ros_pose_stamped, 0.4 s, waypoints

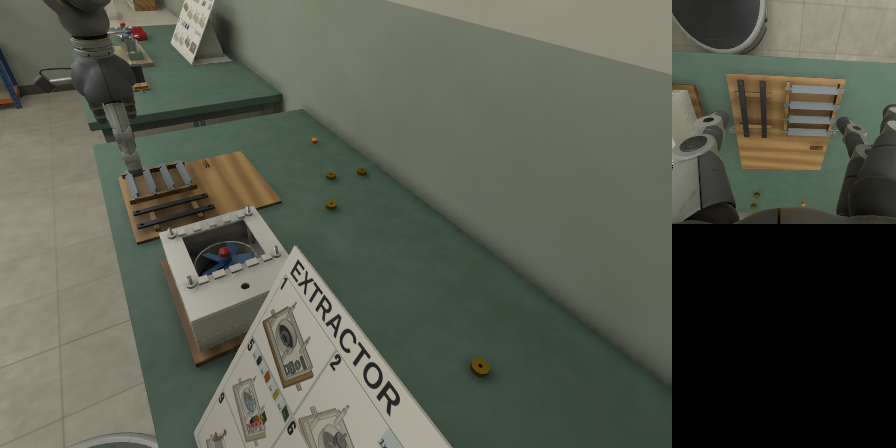R 406 390 146, 0 1 -100, 7 100 1, 150, tips 0 -88 176, 30 124 157, 0 86 178, -30 125 156. Base. Camera 344 -406 511, 48 62 -63, 81 -58 5
pose: {position: {x: 0.4058, y: 0.3903, z: 0.1460}, orientation: {x: -0.034, y: -0.999, z: -0.007, w: 0.000}}
gripper: {position: 0.1500}
thumb: {thumb_x: 0.0000, thumb_y: -0.0877, thumb_z: 0.1758}
index: {index_x: 0.0303, index_y: 0.1243, index_z: 0.1570}
middle: {middle_x: 0.0000, middle_y: 0.0856, middle_z: 0.1783}
ring: {ring_x: -0.0303, ring_y: 0.1251, ring_z: 0.1565}
base: {forward: 0.0000, left: 0.0000, turn_left: 0.000}

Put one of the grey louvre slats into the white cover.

pose: {position: {x: 0.3958, y: 0.4601, z: 0.1172}, orientation: {x: -0.033, y: -0.999, z: -0.011, w: -0.001}}
gripper: {position: 0.1499}
thumb: {thumb_x: 0.0000, thumb_y: -0.0872, thumb_z: 0.1762}
index: {index_x: 0.0303, index_y: 0.1244, index_z: 0.1569}
middle: {middle_x: 0.0000, middle_y: 0.0851, middle_z: 0.1786}
ring: {ring_x: -0.0303, ring_y: 0.1242, ring_z: 0.1569}
